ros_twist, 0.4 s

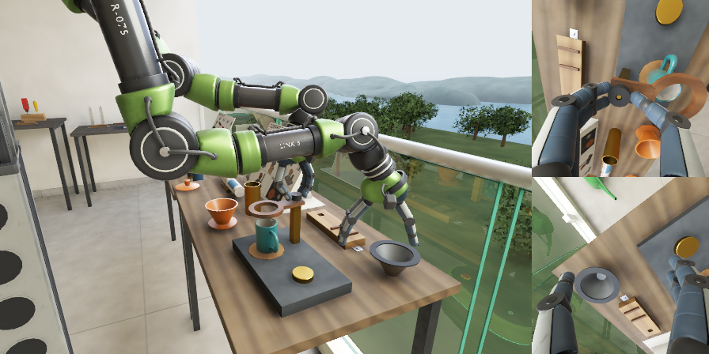R 518 -411 139, 0 1 -100, -74 68 1, 126, tips 0 -75 146, 12 74 146, -12 74 146. L 495 -174 176, 11 -2 -99, -99 13 -11, 26, tips 0 22 145, 12 -21 147, -12 -22 146. Base. Camera -18 -744 471, 56 77 -31, 80 -59 -1

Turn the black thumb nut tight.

right_twist: {linear: {x: 0.000, y: 0.000, z: 0.000}, angular: {x: 0.00, y: 0.00, z: 0.00}}
right_gripper: {position: 0.126}
right_thumb: {thumb_x: 0.000, thumb_y: 0.000, thumb_z: 0.000}
right_index: {index_x: 0.000, index_y: 0.000, index_z: 0.000}
right_middle: {middle_x: 0.000, middle_y: 0.000, middle_z: 0.000}
left_twist: {linear: {x: 0.002, y: 0.000, z: 0.001}, angular: {x: 0.01, y: -0.01, z: 1.56}}
left_gripper: {position: 0.040}
left_thumb: {thumb_x: 0.000, thumb_y: 0.016, thumb_z: 0.000}
left_index: {index_x: 0.000, index_y: -0.015, index_z: 0.000}
left_middle: {middle_x: 0.000, middle_y: -0.013, middle_z: 0.000}
cmd_vel: {linear: {x: 0.000, y: 0.000}, angular: {z: 0.000}}
